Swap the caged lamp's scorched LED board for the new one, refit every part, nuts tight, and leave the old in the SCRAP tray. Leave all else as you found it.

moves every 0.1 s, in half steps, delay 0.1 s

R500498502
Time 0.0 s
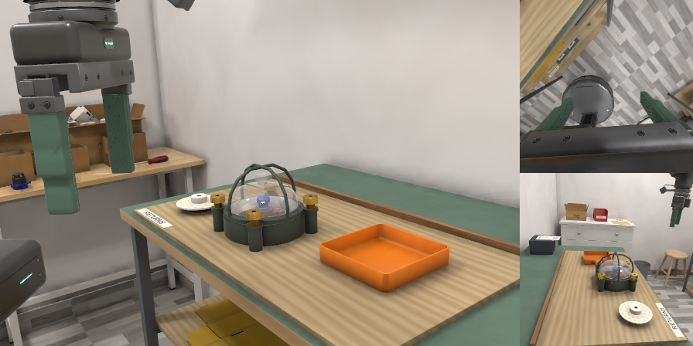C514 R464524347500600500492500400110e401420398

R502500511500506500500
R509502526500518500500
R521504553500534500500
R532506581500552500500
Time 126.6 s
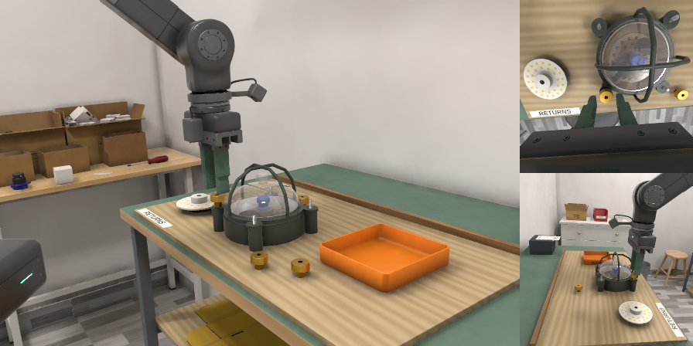C514 R479553442500600500538500407031e416427432

R498506498500610500500
R498512498502610500500
R498514500502604500469
R498510500500564500500
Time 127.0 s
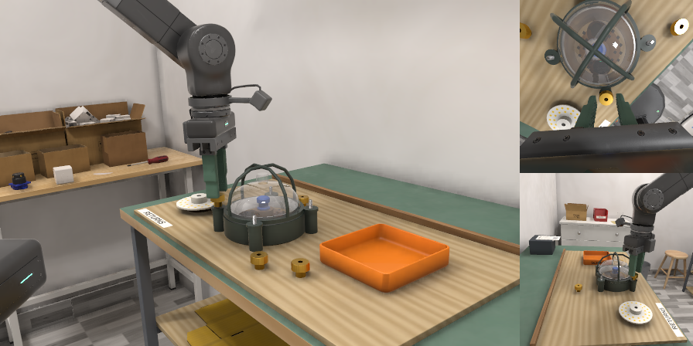C514 R479555442500600500467500406031e417427432

R498504500500522500500
hold
hold
hold
R498498500500492500500
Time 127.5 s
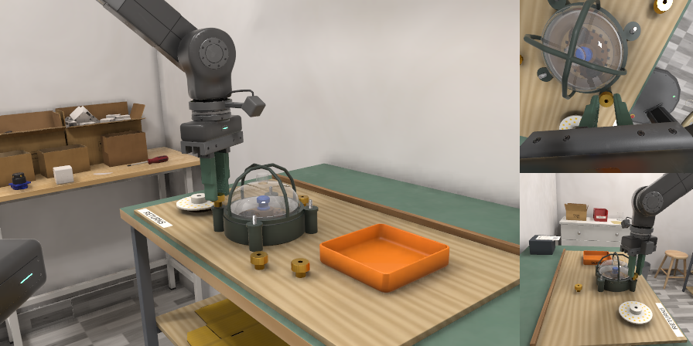C514 R479556442500600500450500414023e418428433

R498498500500454500500
R498498500500412500500
R498498500500394500500
R498498500500390500500
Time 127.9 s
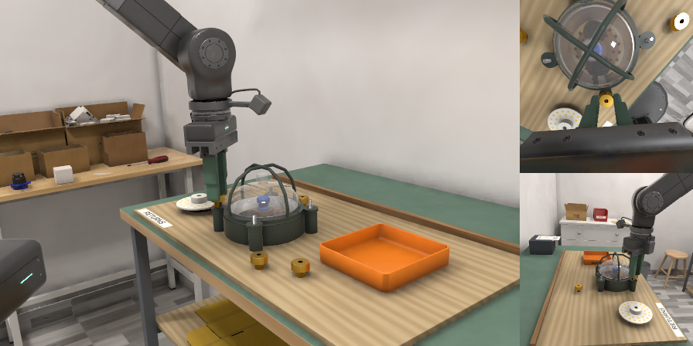C514 R479556442500600500492500400023e418428433

R498498500500390500500
R498498500500390500500
R498498500500390500500
R498498500500390500500
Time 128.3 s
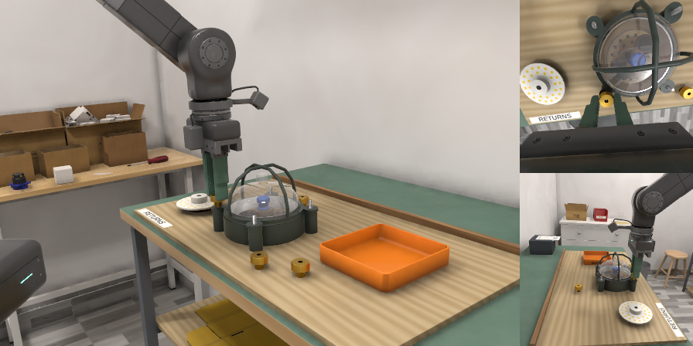C514 R479556442500600500560500420023e418428433

R498498500500388500500
R498498500500388500500
R498498500500390500500
R498498500500390500500
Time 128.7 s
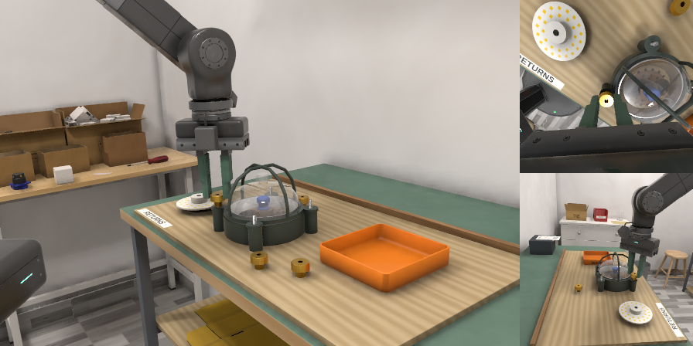C514 R479555442500600500600500502023e418428433

R498498500500390500500
R498498500500390500500
R498498500500390500500
R498498500500390500500
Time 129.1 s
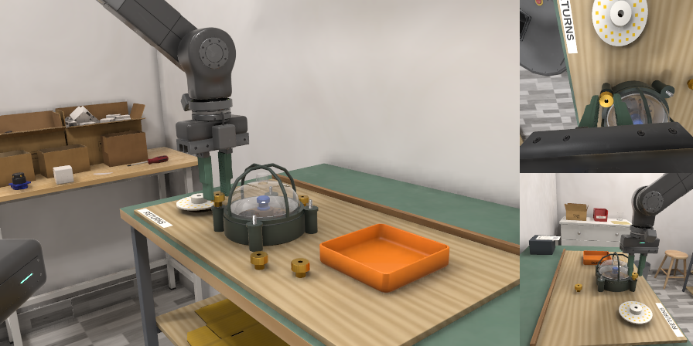C514 R479555442500600500566500575023e418428433

R498498500500390500500
R498498500500396500510
R498498500500436500508
R498498500500478500500
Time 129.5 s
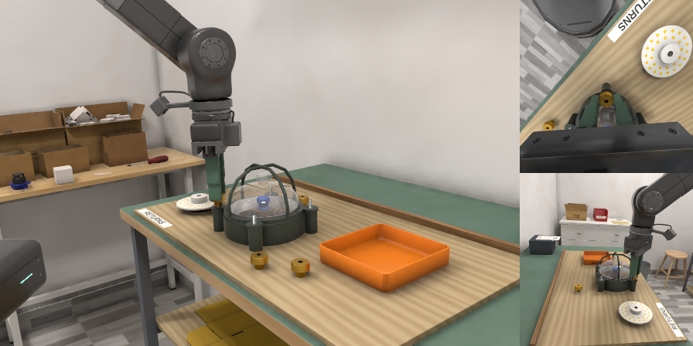C514 R479555442500600500501500600023e418428433

hold
hold
hold
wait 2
R498492498500546500500
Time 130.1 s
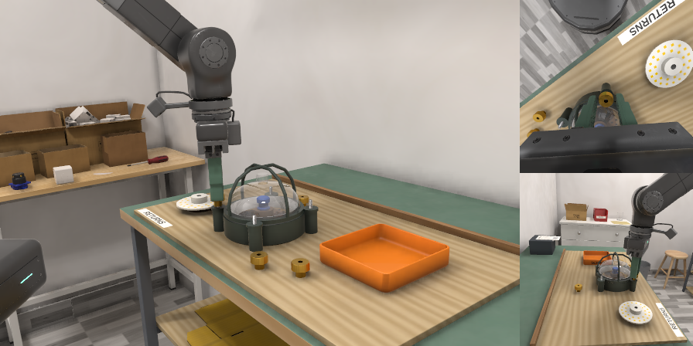C514 R479555442500600500492500600031e418428433

R498484498500592500500
R498484500500608498500
R498488500500610500500
R498494500500610500500
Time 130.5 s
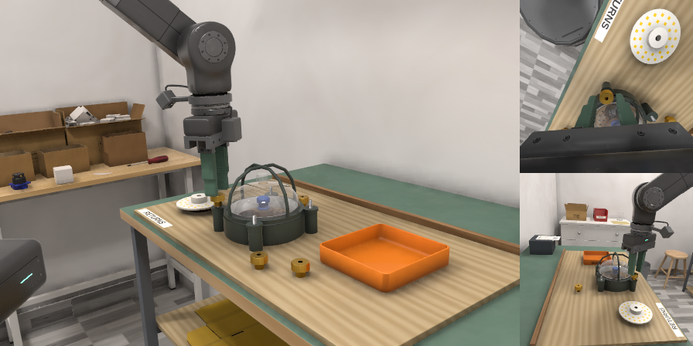C514 R478553442500600500554500584031e416427432

R498496498500610500500
R498498498500610500500
R498498498500610500500
R498500500500610500500
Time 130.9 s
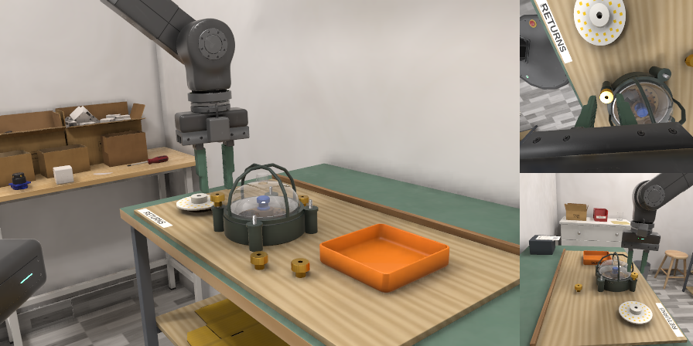C514 R478552442500600500599500517031e416426432

R498500500500610500500
R498498500500610500500
R500498500500610500500
R500498500500610498500
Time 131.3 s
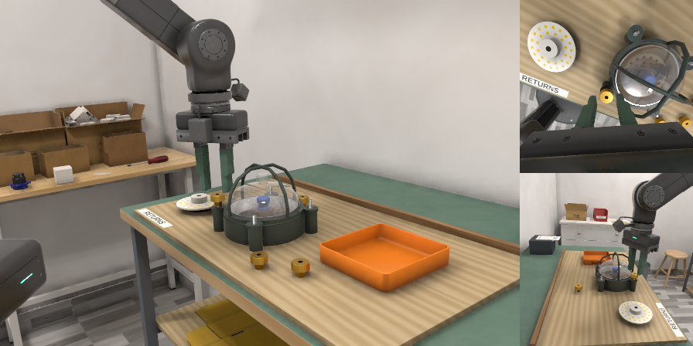C514 R478552442500600500579500439031e416427432

R498500500500610498500
R498502498502610500500
R498508498502610500500
R498512498500610500500
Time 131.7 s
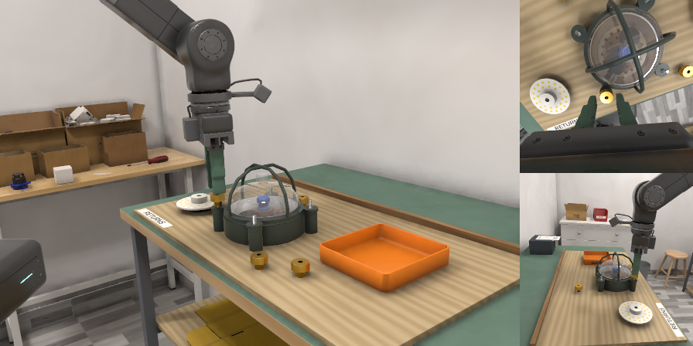C514 R479553442500600500508500400031e416427432

R498514500500602500469
R498510500500564500500
R498502500500524500500
hold
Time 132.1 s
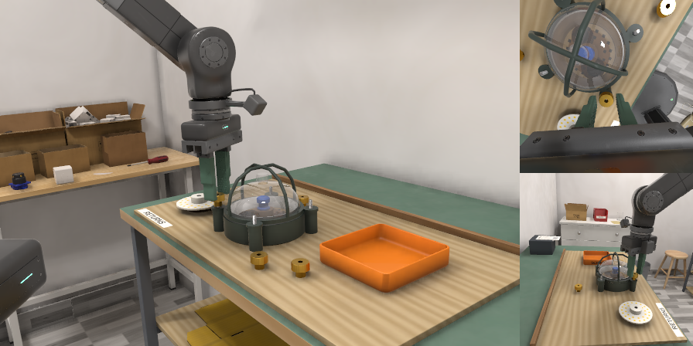C514 R479555442500600500450500413031e418428433

hold
hold
R498498500500492500500
R498498500500454500500
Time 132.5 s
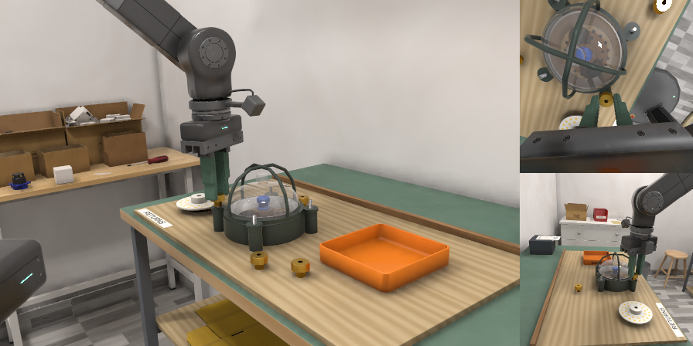C514 R479555442500600500450500413023e418428433

R498498500500412500500
R498498500500392500500
R498498500500390500500
R498498500500390500500
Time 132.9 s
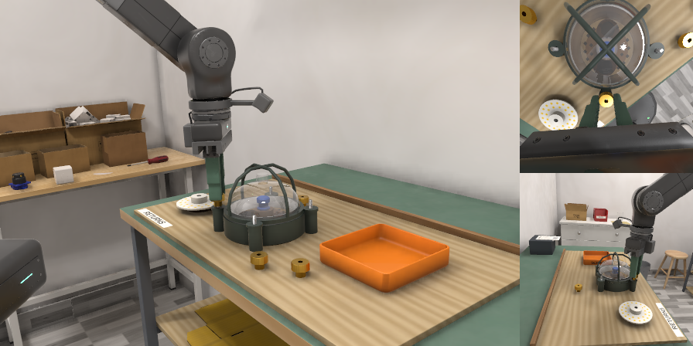C514 R479555442500600500513500401023e418428433

R498498500500390500500
R498498498500390500500
R498498498500390500500
R498498500500390500500
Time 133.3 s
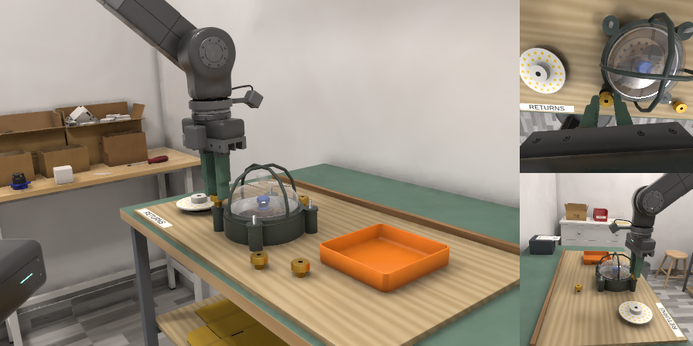C514 R479555442500600500582500442023e418428432

R498498498500388500500
R498498498500388500500
R498498498500390500500
R498498498500390500500
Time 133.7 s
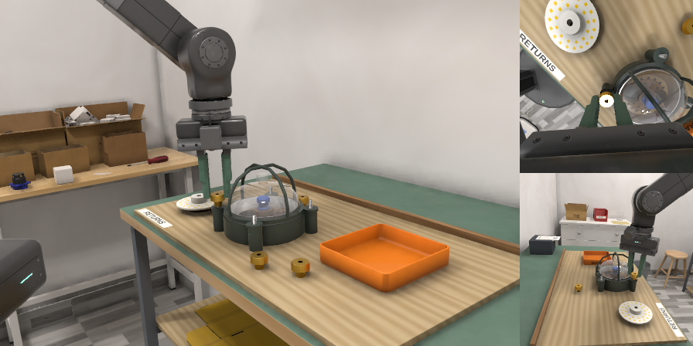C514 R478555442500600500597500522023e418428432

R498498498500390500500
R498498500500390498500
R498498500500390498500
R498498498500390500500
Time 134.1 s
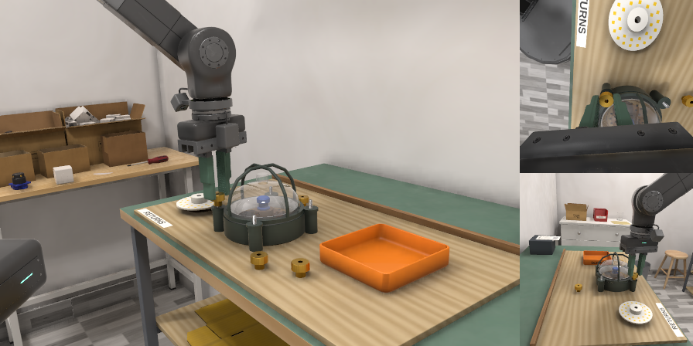C514 R479555442500600500549500587023e417428432

R498498498500398500510
R498498498500436500508
R498498498500476500500
hold
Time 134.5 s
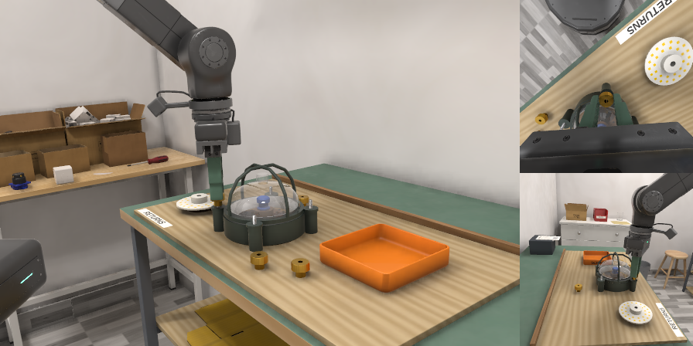C514 R479555442500600500493500600023e418428432

hold
hold
hold
hold
R498492500500546498500
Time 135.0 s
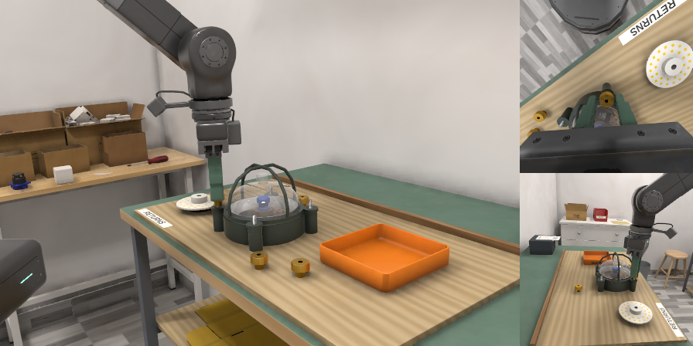C514 R479555442500600500491500600031e418428432

R498484500500594498500
R498484500500610500500
R500488500500610500500
R498494500500610500500
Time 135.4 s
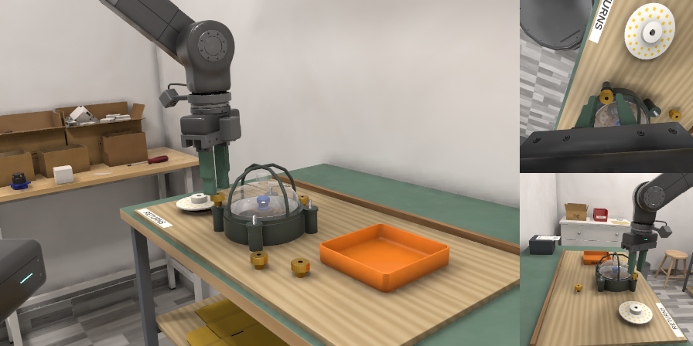C514 R479553442500600500554500584031e416427432

R498496500500610500500
R498498498502610500500
R498500498502610500500
R498500500500610500500
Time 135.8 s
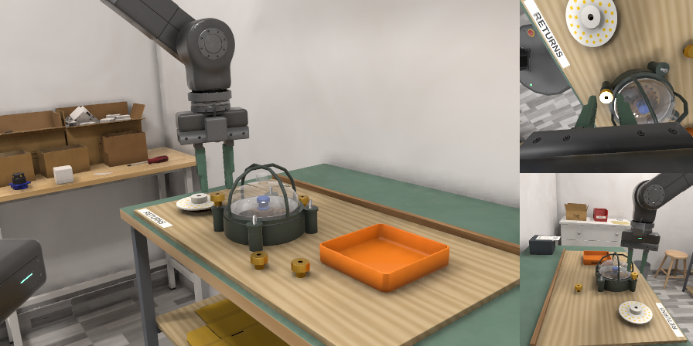C514 R479552442500600501600500507031e415426431

R498498500500610500500
R498498500500610500500
R498498498500610500500
R498500500500610500500
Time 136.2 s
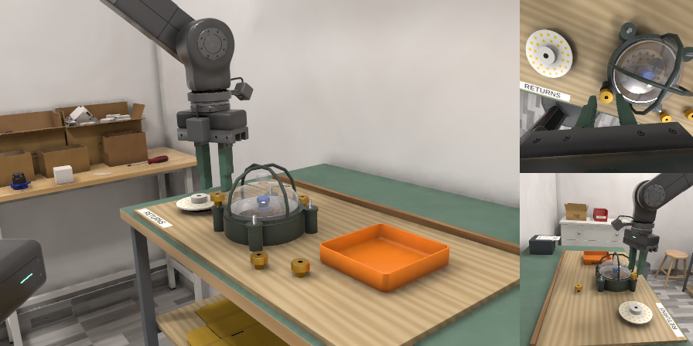C514 R479552442500600500572500431031e415426432

R498500500500610500500
R498502500502610500500
R498506498502610500500
R498512498500610500500
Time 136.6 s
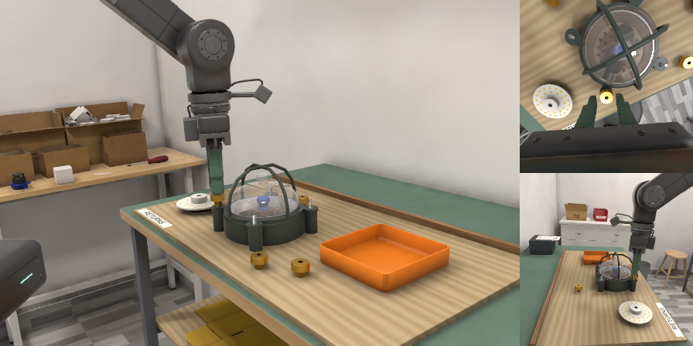C514 R478553442500600500497500400031e416427432

R500514500500602500469
R500510500500564500500
R498504500500524500500
hold
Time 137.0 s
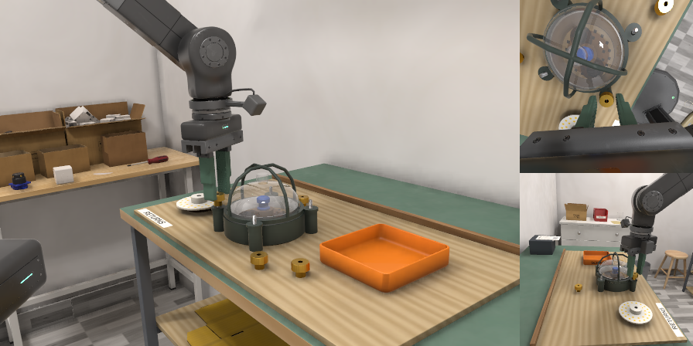C514 R479555442500600500450500414025e418428433

hold
R498498500
R498498500500492500500
R498498500500452500500
